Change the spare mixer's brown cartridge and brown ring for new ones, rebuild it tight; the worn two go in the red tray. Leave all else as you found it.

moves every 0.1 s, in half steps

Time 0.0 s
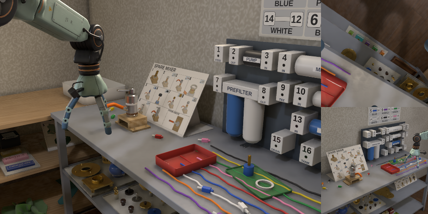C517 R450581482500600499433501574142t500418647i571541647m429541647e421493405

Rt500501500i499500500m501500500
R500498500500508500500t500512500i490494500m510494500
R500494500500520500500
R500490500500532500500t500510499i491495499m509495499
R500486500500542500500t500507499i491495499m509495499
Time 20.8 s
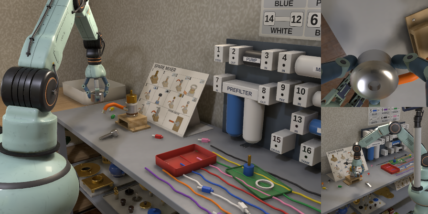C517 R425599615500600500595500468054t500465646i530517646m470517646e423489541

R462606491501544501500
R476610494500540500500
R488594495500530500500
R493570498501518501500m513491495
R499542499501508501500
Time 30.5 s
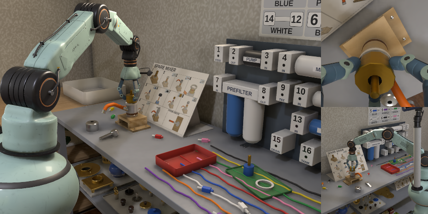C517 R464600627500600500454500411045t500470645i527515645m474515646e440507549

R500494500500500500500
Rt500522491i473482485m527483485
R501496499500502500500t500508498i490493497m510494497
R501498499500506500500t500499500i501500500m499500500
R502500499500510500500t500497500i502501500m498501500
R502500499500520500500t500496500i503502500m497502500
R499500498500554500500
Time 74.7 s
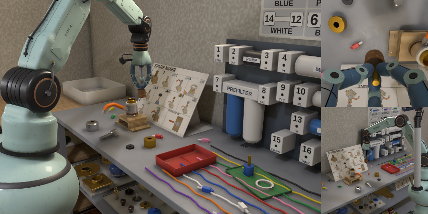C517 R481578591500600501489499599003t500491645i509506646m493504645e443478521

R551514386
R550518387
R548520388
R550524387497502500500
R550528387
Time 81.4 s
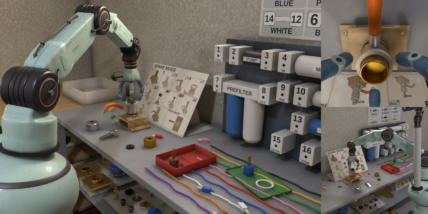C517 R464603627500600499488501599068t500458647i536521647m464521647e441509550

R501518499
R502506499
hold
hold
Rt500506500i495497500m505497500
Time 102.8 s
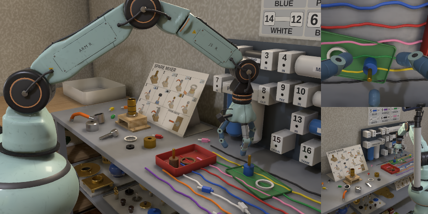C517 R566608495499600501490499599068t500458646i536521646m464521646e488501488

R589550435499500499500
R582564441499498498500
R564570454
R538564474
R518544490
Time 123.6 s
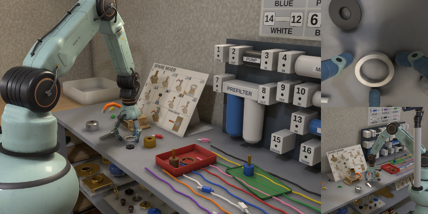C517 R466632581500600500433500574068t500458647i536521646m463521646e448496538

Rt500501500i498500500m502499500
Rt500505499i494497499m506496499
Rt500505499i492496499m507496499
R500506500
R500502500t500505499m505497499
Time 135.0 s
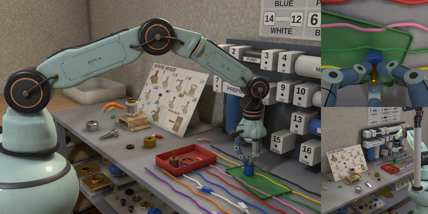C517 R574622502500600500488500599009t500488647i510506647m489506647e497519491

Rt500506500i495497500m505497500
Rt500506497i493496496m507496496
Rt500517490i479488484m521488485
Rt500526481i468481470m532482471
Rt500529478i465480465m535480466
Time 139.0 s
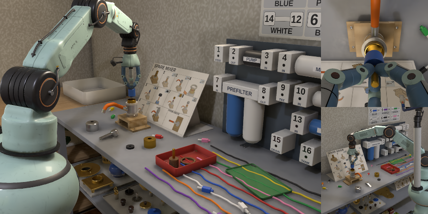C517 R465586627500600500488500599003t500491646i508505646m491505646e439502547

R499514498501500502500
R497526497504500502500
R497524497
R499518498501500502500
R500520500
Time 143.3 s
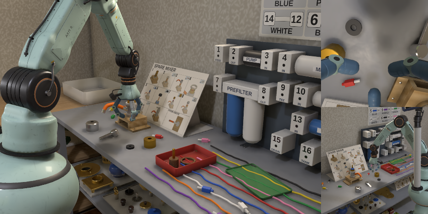C517 R467611574500600501462499593042t500469634i524514632m476514632e443480524

R502552439497490500500t500501499
R502554445499492499500t500500499
R502552453500492500500
R502546469500494500500
R501536483
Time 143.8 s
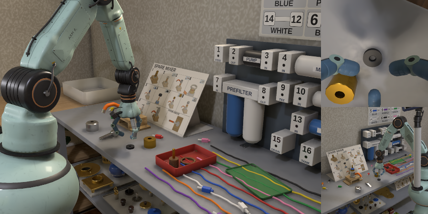C517 R468625561499600501455499589044t500470632i526515633m474515633e449484526

R501522492
R500508497
hold
hold
R500522503
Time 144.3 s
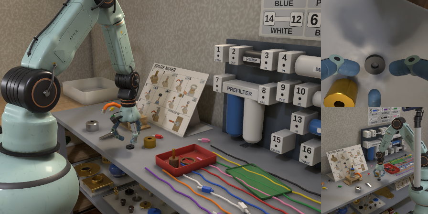C517 R468627560500600500455500589044t500470632i526515633m474515633e450486527

R500544503500498500500
R501544501
R501532502
R500518500
R500506500
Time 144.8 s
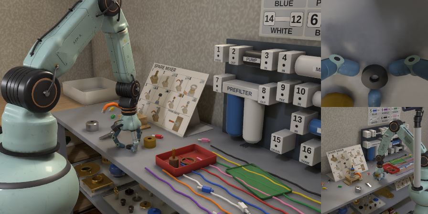C517 R468636560500600500454500589043t500470632i526514632m474515632e453492532

Ri500501501
hold
Rt500506501i495498501m505497501
Rt500512501i490495501m510494501
Ri490495501
Rt500500499i499499499m501499499
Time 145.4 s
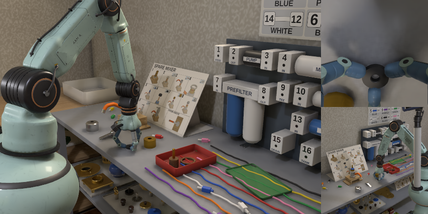C517 R468636560500600500454499589029t500479633i520512633m480511633e453492532

Rt500499498i497498497m503499497
Rt500502497i495497495m506497495
Ri495497497m505497497
Rt500504499i494497498m506497498
hold
R500500500
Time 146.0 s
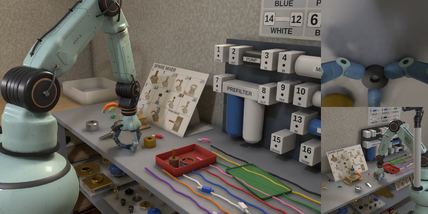C517 R468636560500600500454500589029t500478631i520511631m481511631e453493532

R500496500
R500492500
R500486500
R500472500
R499456501
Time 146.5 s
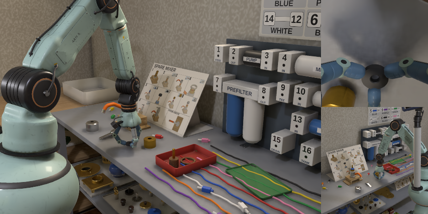C517 R468631560500600500454500589029t500478632i520511632m481511632e452490530

R500446506500502500500
R499438514500504500500
R498428540499508501500
R496420568499510501500
R496422583500512500500
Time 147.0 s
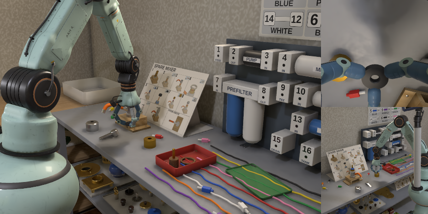C517 R467612571500600500460500592029t500478632i520511632m481511632e445481524

R496424592500514500500
R495430595500516500500
R495436597500516500500
R495440603500516500500
R495444606501516501500
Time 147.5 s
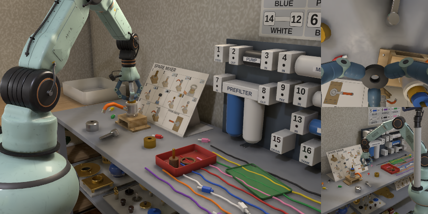C517 R466595596500600499473501596029t500478632i520511632m481511632e440483529

R496450607501516501500
R496460607500516500500
R495478600500512500500
R496498586503508500500
R498518558503506500500
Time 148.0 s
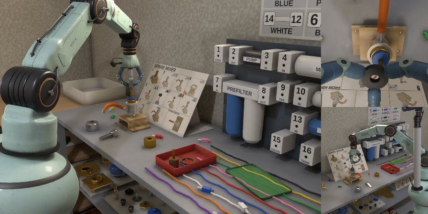C517 R464587625500600500486500599029t500478632i520511632m481511632e439498544

R501528528
R501522510501502499500
R500508503
hold
hold
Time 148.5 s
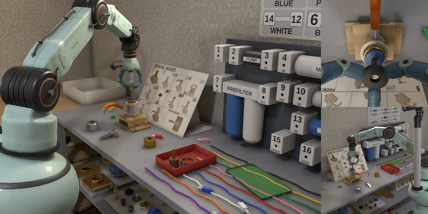C517 R464590627500600500488500599029t500478632i520511632m481511632e440503547

R501504499i494496496
R502508499498500501500
R502512499
R501516501
R500520500
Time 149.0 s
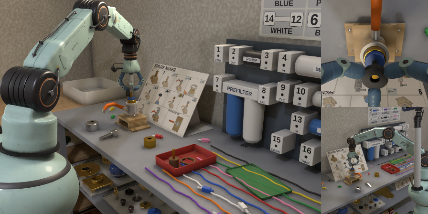C517 R465593627500600499488501599029t500478632i520511631m481511632e440504548

R500526500
R500530500
R500532500
R500526500
R500514500
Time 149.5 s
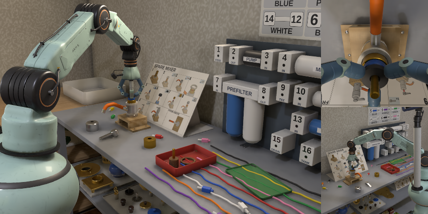C517 R465600627500600499488501599029t500478632i520511631m481511632e441507549

R500506500
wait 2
Rt500503499i496497498m504498498
Rt500501499i498499499m501499499
Rt500499500i501500500m499500500
Rt500497500i503502500m497502500
Rt500495500i504502500m496503500
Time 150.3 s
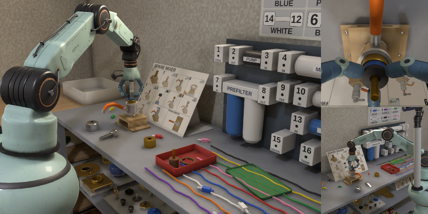C517 R465601627500600499488501599033t500476632i522512632m479512632e441507550

Ri503502500
Rt500497500m497502500
Rt500498501i501501501m498501501
R500496500
R500476500i501501501
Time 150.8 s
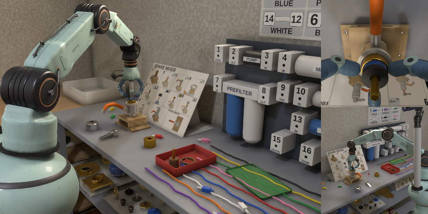C517 R465600627500600499488501599041t500471632i525514632m475514632e441507550

R500456500
R497450497
R493458495
R495476497
hold
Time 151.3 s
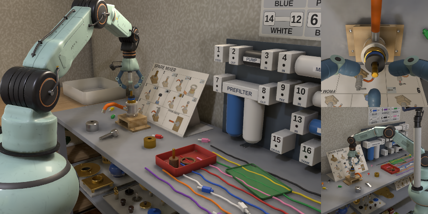C517 R464590626500600499488501599042t500471633i525514633m475514633e439502547

R500500500
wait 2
Rt500494506i506503506m494504506
Rt500478514i520512514m480512514
Rt500463514i531518514m469518514
Rt500456507i534520508m466520508
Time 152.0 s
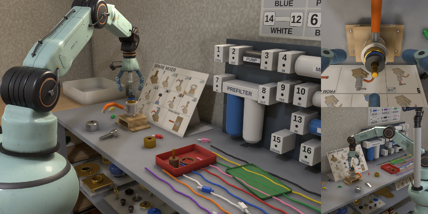C517 R464590626500600499488501599100t500441648i550529648m450529648e439502547

Rt500470500i524514501m476514501
Rt500485498i515509498m484509498
hold
hold
R502484493500494500500t500505500i496497500m505497500
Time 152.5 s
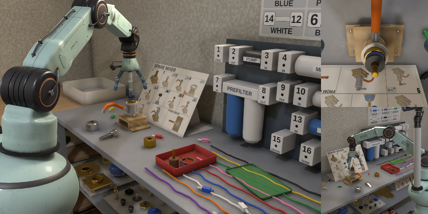C517 R464590626500600499487501599142t500418647i570540647m429541647e439502547

R505472485500490500500t500514500i490494500m511494500
R512474468500484500500
R520488450500478500500t500509499i491495499m509495499
R527502434500470500500t500505499i491495499m509495499
R530514423500464500500t500504500i491495500m510494500
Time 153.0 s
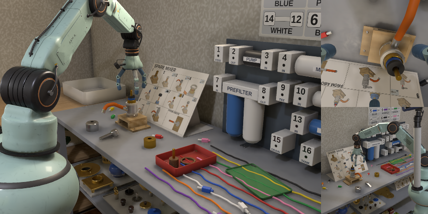C517 R469587613500600500466500594111t500435646i554531647m446532646e441493539

R531524420500460500500t500505500i490494500m511494500
R529528424500458500500t500507500i489494500m511494500
R527532428500458500500t500508500i490494500m510494500
R527534428497458500500t500508500i490494500m510494500
R527536431499456499500t500508500i491495500m509495500
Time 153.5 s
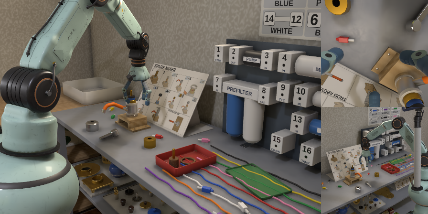C517 R477595593499600500431500573081t500446647i540523647m461523647e444484528

R525538435500456500500t500509500i496498500m504497500
R525542435499458498500t500509500i496498500m503498500
R525546435499458498500t500501500i498499500
R526550432500458500500t500508499i487492497m513493497
R526554432500458500500t500505500i499500500m501500500
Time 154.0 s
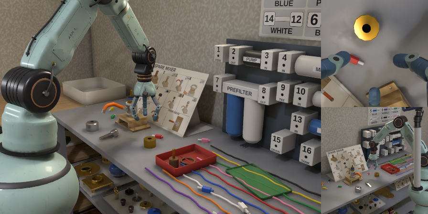C517 R483607576499600500410499543065t500454646i533519646m468519646e450483523

R524556439499464499500t500505500
R519556449499470499500
R512550465499478498500t500501500
R508536482502486499500
R502520493
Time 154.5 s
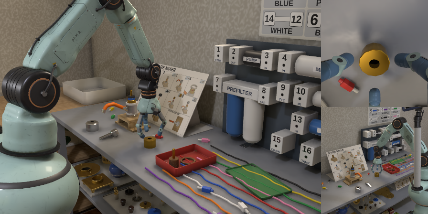C517 R488621564499600500402499518064t500460646i534520647m466520646e456487524

hold
hold
hold
R501522502
R501544501
R501546501
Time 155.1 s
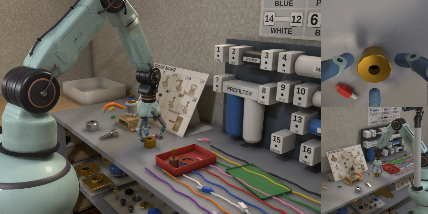C517 R488626564500600500402500518064t500460646i534520647m466520646e458491526

R501534502
R500518500
hold
hold
Rt500506500i495497500m505497500
Rt500512500i490494500m510494500
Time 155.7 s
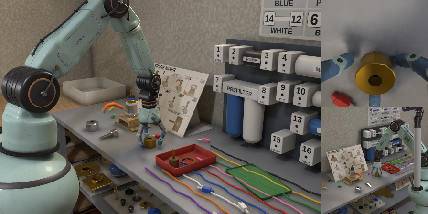C517 R488630564500600501402500518062t500461646i533520647m467520646e460494528

Rt500512500i490494500m510494500
Rt500503499i495497498m505497498
Rt500511495i483490492m516490492
Rt500523489i469482482m530483483
Rt500530485i463479476m536480477
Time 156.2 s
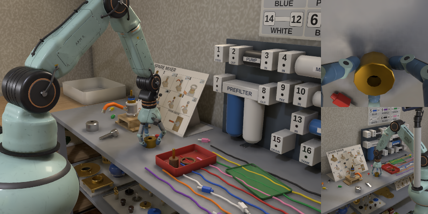C517 R488630564500600501402500518046t500469646i527515646m473515645e460494528

R500494500i464480477
R500486500499498499500
R499464501499494499500t500528487
R497440508499486501500
R490414525498474501500
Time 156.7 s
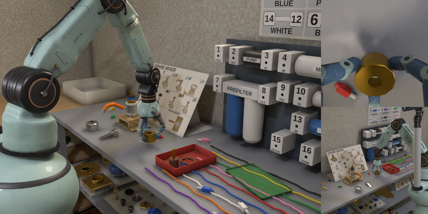C517 R488623565500600500401500513045t500471645i526516646m473515645e457489525

R483400544500462500500
R478402562500452500500
R473412575500446500500
R469426583500446500500
R468434587498446501500
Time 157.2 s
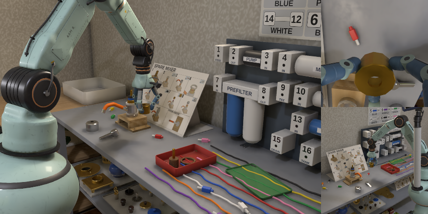C517 R481598583501600500405501468045t500471645i526516646m473515645e446481523

R466442591500446503500
R464448596501444501500
R464452601500444500500
R461458604500448500500
R461470604501454501500
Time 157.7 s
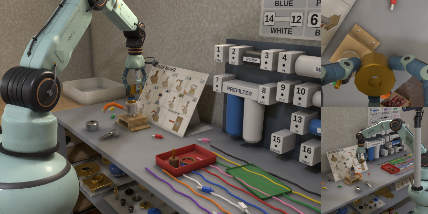C517 R471583609500600499434499425045t500471645i526516646m473515645e441489535

R463480600503460500500
R472498578503470500500
R483510547500482500500t500527487m536481477
R493510522
R498504507503498500500
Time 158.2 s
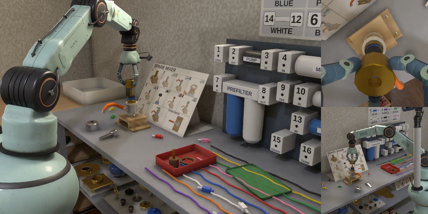C517 R464582627500600499454499411045t500470645i526515646m474515645e439502546

hold
R500498497
hold
R500502500
R500512500
